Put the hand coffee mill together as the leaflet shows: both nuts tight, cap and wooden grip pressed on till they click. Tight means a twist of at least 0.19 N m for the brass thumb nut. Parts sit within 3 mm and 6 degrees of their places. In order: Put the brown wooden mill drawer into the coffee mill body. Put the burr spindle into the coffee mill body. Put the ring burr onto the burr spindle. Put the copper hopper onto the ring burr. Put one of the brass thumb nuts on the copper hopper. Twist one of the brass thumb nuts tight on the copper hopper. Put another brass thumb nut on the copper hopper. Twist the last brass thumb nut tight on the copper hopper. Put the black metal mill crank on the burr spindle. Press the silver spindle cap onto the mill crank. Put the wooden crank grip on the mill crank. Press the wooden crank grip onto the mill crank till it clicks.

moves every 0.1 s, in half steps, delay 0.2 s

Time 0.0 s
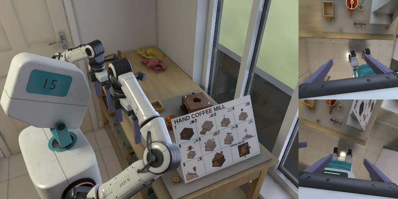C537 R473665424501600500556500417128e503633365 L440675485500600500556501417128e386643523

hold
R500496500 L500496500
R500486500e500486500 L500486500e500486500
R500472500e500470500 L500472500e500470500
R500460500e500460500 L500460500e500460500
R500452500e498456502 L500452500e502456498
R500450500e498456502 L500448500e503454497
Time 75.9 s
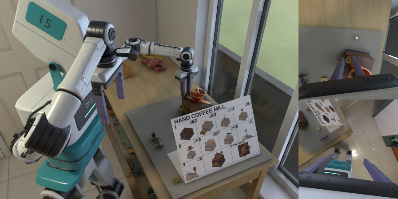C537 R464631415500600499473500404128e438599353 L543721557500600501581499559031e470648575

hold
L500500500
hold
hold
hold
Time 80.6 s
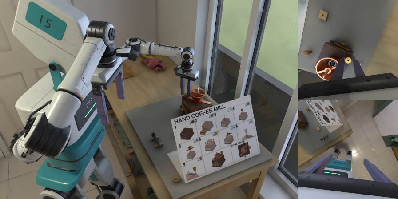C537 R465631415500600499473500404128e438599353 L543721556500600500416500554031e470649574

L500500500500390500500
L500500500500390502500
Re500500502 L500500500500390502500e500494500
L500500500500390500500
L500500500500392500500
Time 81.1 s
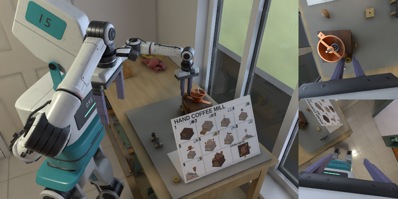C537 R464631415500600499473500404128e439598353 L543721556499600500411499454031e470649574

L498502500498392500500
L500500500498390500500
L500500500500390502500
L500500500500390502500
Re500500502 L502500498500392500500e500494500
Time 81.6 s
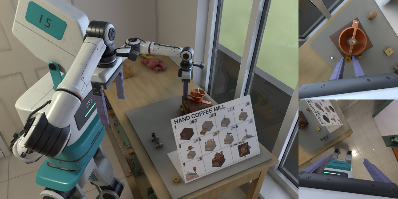C537 R464631415500600499473500404128e438598353 L543721556500600499506499400031e470649575

L500500500500392500500
L500498500500390500500
L500500502500390500500
L500500500498390500500
L500500500498390500500
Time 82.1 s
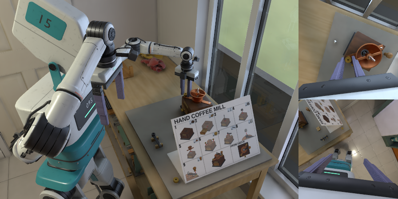C537 R464631415500600499473500404128e438598353 L543721556500600500584500446031e470648575

Re500500500 L500500500500392500500e500494498
L500500500500392500500
L500500500500398500500
L498502502500436502500
L500500500
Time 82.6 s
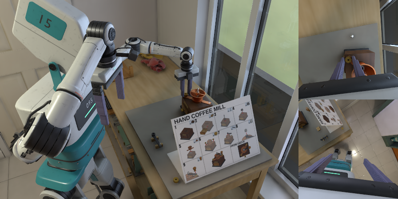C537 R464631414500600499473500404128e438598353 L543721556501600501590499545031e470648575

hold
L500500500500500498485
hold
L500500500
hold
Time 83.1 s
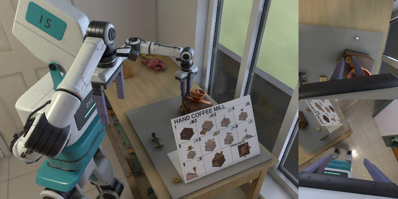C537 R464631415500600499473500404128e438598353 L543721557501600501580499561031e470648575

hold
hold
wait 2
L498500500500546500500
L498500500500594500500
L498500498500610500500
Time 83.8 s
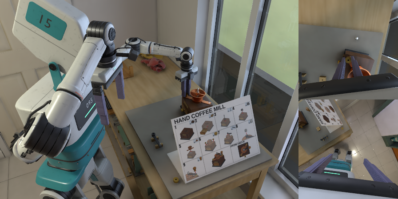C537 R465631415500600499473500404128e438598353 L543721557501600501580499561022e470648575

L498500498500610500500
Re500500500 L498500498500610500500e502494498
L498500498500612500500
L498500498500612500500
L498500498500610500500
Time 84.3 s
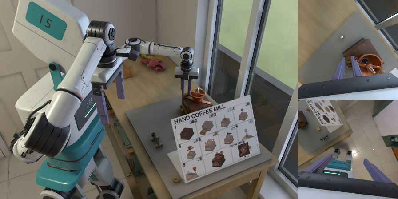C537 R465631415500600499473500404128e438598353 L543721557501600500591499459022e470648575

L498500498500610500500
L498500500500612498500
L498500500500612498500
Re500500500 L498500500500610500500e500494500
L498498500502610500500
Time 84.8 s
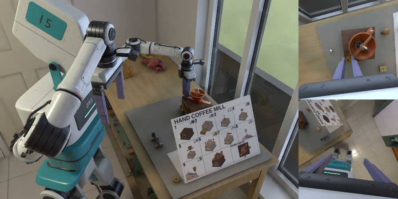C537 R465631415500600499473500404128e438598353 L543721557500600499521499402023e470649575

L498498500502612500500
L498498500500612500500
L498498500500610500500
L498498500500610498500
L498498500500610498500
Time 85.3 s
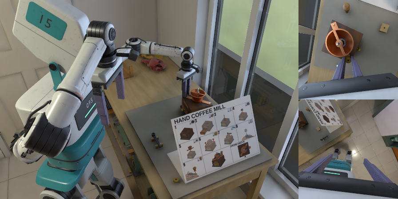C537 R465631415500600499473500404128e438598353 L543721556499600499419499442022e471649574

Re500500500 L498498500500610500500e500494500
L498498500500610500500
L498498500500608498500
L498498500500608498500
L498498500500610500500
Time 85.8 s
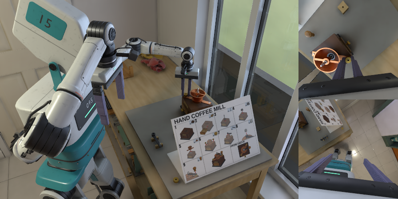C537 R465631415500600499473499404128e438598353 L543721556499600500409499541022e470648574

L498498500500610500500
Re500500500 L498498500500610500500e498494502
L500498500500602498514
L500498500500564498508
L500498500500522500500
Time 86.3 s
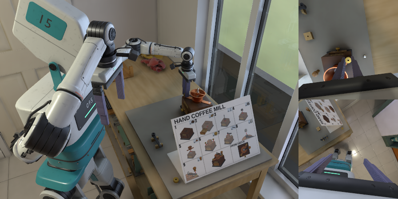C537 R465631415500600499473499404128e438598353 L543721557500600500489500599022e470648575

hold
hold
hold
L500500500500492500500
L500500500500454500500
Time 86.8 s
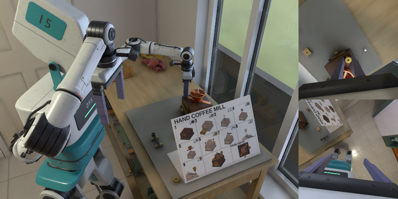C537 R464631415500600499473500404128e438598353 L543721556500600500508500600030e470648575

L498500500500412500500
L500500500500394500500
L500500500500390500500
L500502500500390502500
Re500500500 L500500500500392502500e502494498
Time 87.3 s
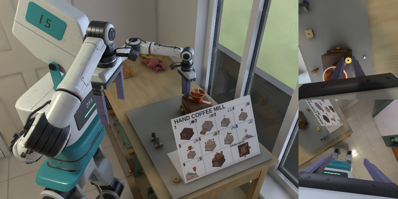C537 R464631415500600499473500404128e438598353 L543721556500600500454500589030e470649575

L500500500500392500500
L500500500500390500500
L500500500500390500500
L500500500500390500500
L500500500500390500500
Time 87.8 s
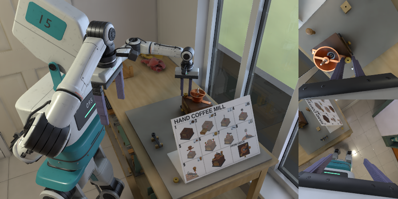C537 R464631415500600499473500404128e438598353 L543721556499600500400499505030e470648574

Re498500500 L500500500500392502500e500494500
L500500500498392502500
L500498498498390500500
L500500500500390500500
L500500500500392500500
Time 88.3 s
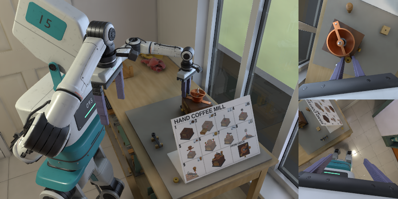C537 R464631415500600499473500404128e438598353 L543721556500600499446499416030e470648575

L500500500500392502500
L500500500500390502500
L500500500500390500500e500494500
Re504504499 L500500500500390500500
L500500500498390500500e500498498
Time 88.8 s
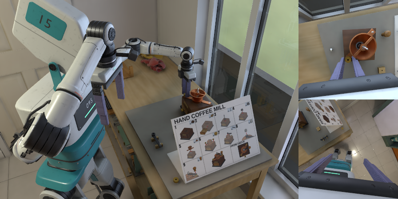C537 R464631415500600499473499404128e438598353 L543721556500600500555500416030e470648575

L500502500498392500500
L500500502500392500500
L500500502500390500500
L500500500500390500500
L500500500500398500500
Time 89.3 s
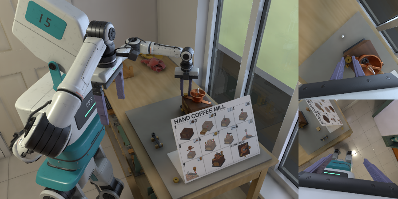C537 R464631415500600499473500404128e439598353 L543721557501600500600499505030e470649575

Re500500502 L500500500500438500500e502494498
L500500498498478500500
hold
L500500502500500500485
hold
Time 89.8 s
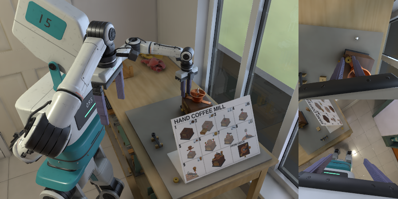C537 R464631415500600499473500404128e439599353 L543721556501600500580499561030e470648575

L500500500
hold
hold
hold
hold
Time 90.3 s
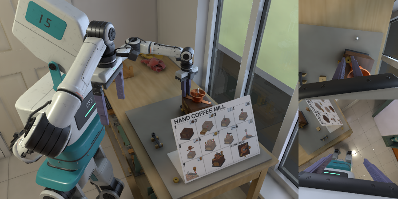C537 R464631415500600499473500404128e439599353 L543721557501600500579499561023e470648575

hold
L498500500500548500500
L498500500500594500500
L498500500500608500500
L498500498500610500500
L498500498500610500500
Re500500502 L498500498500610500500e500496500
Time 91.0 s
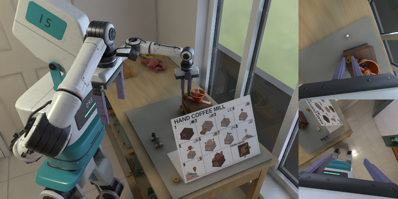C537 R465631415500600499473499404128e439599353 L543721557500600500599500489023e470649575

L498500498500612498500
L498500498500612498500
L498500500500610500500
L498500500500610500500
L498500500500610500500
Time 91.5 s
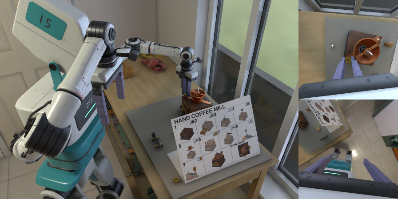C537 R465631415500600499473499404128e439599353 L543721557501600499549499413023e470648575

Re498500500 L498500500502610500500e502494498
L498500500502610500500
L498500500502610500500
L498500500500610500500
L498500500500610500500
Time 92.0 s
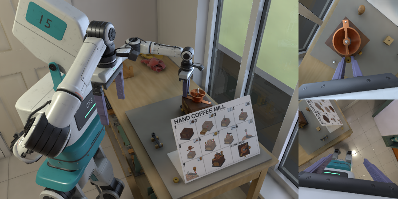C537 R465631415500600499473500404128e438599353 L543721556500600499441499420023e470648575

L498498500500608500500
L498498500500608498500
Re500500500 L498498500500610498500e500494500
L498498500500610500500
L498498500500610500500
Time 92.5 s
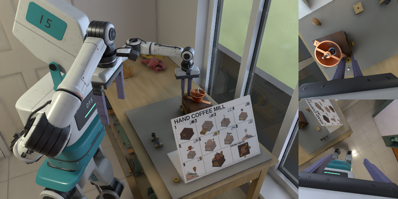C537 R465631415500600499473499404128e438599353 L543721556499600500400499500023e470649574

L498498500500610498500
L498498500500610498500
L498498500500608500500
L498498500500608500500e500496500
L500498500500602500514
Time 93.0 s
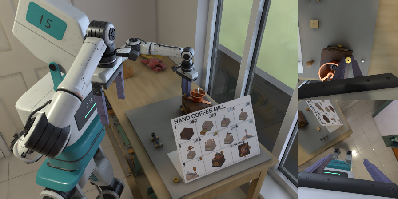C537 R465631415500600499473499404128e438599353 L543721556500600500459500591023e470649574

L500498500500564500508
hold
hold
L500500500500500500500
hold
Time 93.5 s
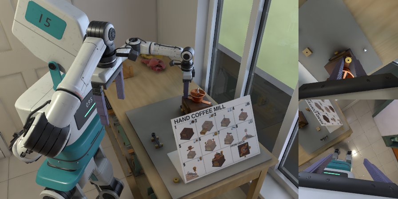C537 R464631415500600499473499404128e438598353 L543721556500600500507500600035e470649574

L500500500500492500500
L500500500500456500500
L500500500500418500500
L500500500500400500500
L500500500500398500500
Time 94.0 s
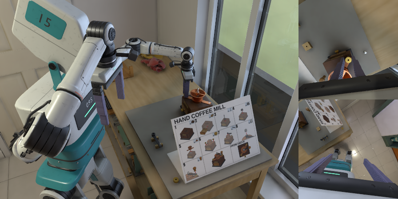C537 R464631415500600499473500404128e438598353 L543721556500600500484500599031e470649574

Re500500502 L500500500500398500500e500494500
L498500500500398502500
L500498500500398500500
L500502500500396500500
L500502500500396500500
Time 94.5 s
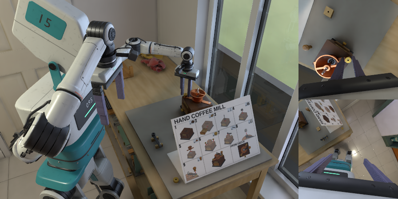C537 R464631415500600499473500404128e438598353 L543721556499600500409499543031e470648574

L500500500500398502500
L500500500500398502500
Re500500502 L500500500500398500500e500494500
L500498500500398500500
L500498500500398500500
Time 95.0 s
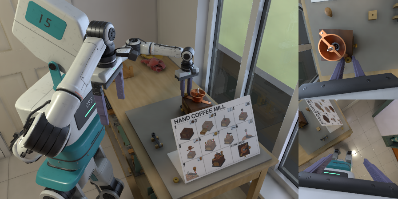C537 R465631415500600499473500404128e438598353 L543721556499600500415499448031e470649574

L500502500500396500500
L500500500498396500500
L500500500498398500500
L500500500500398502500
Re500502500 L500500500500398502500e502494498
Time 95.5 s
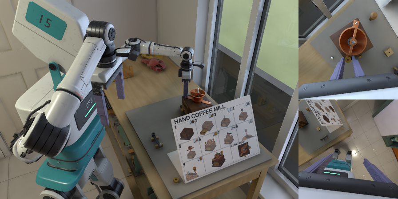C537 R464631415500600499473500404128e438598353 L543721556501600499496499400031e470649575

L500500500500398500500
L500498500500398500500
L500500500498398500500
L500502500498396500500
L500502500500404500500
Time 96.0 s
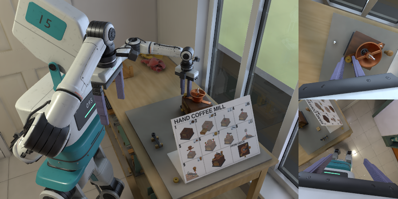C537 R464631415500600499473500404128e438598353 L543721556501600500586499449031e470649575

L500500500500442500500
L500500500500480500500
hold
L500500500500500500485
hold
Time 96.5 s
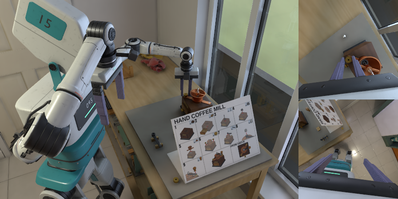C537 R464631415500600499473500404128e438598353 L543721556501600500600499493030e470649575

hold
hold
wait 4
L500500500500544500500e500496498
L500500500500588500500
L500500500500602500500
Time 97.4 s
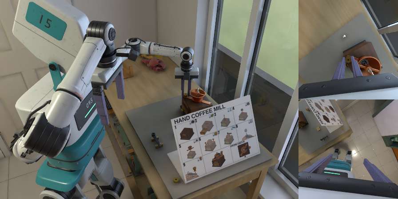C537 R465631415500600499473500404128e438598353 L543721556501600500599499488022e470649575

L500500500500602500500
L500500500500602500500
Re500500502 L500500500500602500500e500494500
L500500500500602500500
L500500500500602498500
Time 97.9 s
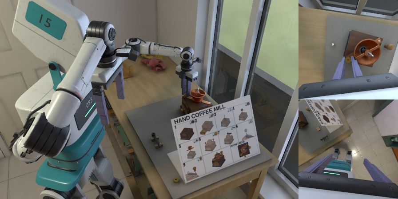C537 R465631415500600499473500404128e438598353 L543721556500600499547499412022e470648575

L500500500500602498500
L500500500500602500500
L498500500500602500500
L498498498500602498500
Re500502500 L498498498500602498500e500494500
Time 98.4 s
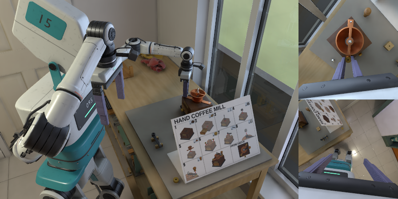C537 R464631415500600499473500404128e438598353 L543721557500600499453499412022e470649575

L498498498502600500500
L498498498502590500500
L498498498500580500500
L498498498500576500500
L498498498500574500500
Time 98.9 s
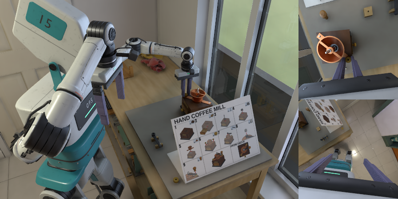C537 R465631415500600499473499404128e438598353 L543721557499600500402499483022e471648574

L498498498500574500500
L498498500500570500500
L498498500500544500500
L498498500500516500500
hold
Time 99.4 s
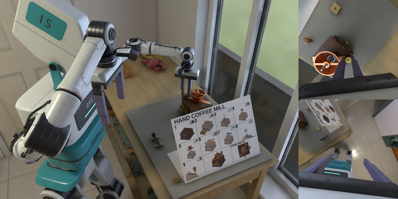C537 R465631415500600499473500404128e438598353 L543721556500600500411499546024e470649574

hold
L500500500500502500515
L500500500500502500506
hold
hold
hold
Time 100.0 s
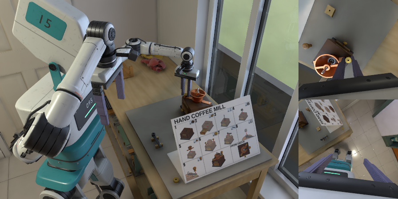C537 R464631415500600499473500404128e438598353 L543721556500600501412499548034e470649574

hold
L500484500
L498458502
L494440499e498484500
L490434492e498482502
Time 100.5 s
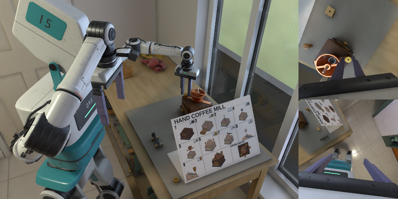C537 R465631415500600499473499404128e438598353 L543717556500600500413500549030e470648575

L472444478500502502500
L443462459500506502500
L424480445500508500524
L415492437500510500500
L414500433500510502500
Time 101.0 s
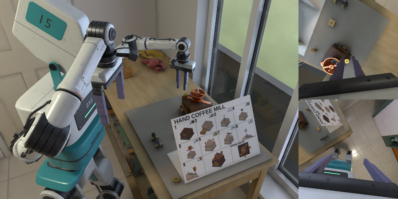C537 R465631415500600499473499404128e438598353 L534704550500600501414500551030e466646577

L415506431499510504500
L417508427497510503500
L420506424498510502500
L423506420498510502500
L426508417499510504500
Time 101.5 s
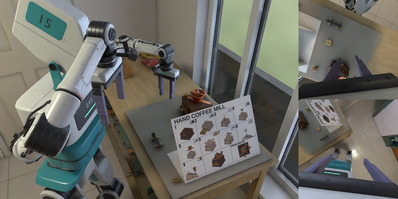C537 R464631415500600499473499404128e438598353 L510705529501600501420500560054e457648581

L433508412499510504500
L440506405498512502500e553484470
L448508401498512502500e570480458
L459508397498512502500e584478442
L472508394499512504500e594476426
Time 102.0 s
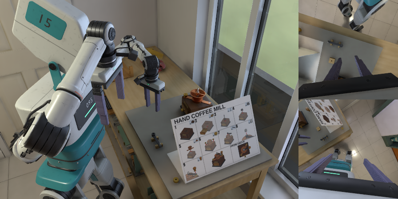C537 R464631415500600499473499404128e438598353 L492706504501600501426500568054e469645575

L485506390498512502500e593478409
L499506389498512502500
L515506391498512502500
L531506394498510502500
L544506399498510500500
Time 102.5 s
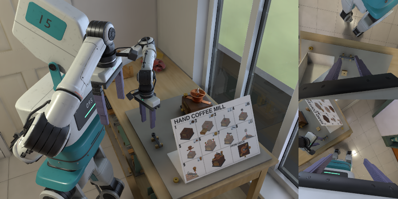C537 R464631415500600499473499404128e438598353 L490708478500600501434499575054e490640555

L552506401498510500500
L555506403498510500500e528500408
L557510404498510500500e521500412
L557516406496508499500
L555528407496508499500
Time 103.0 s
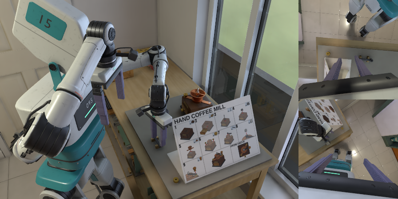C537 R464631415500600499473499404128e438598353 L504710448499600502442498581054e504640523

L553542413498508498500
L546562426498508498500
L535580442498506498500
L524580462
L514566483e496530479
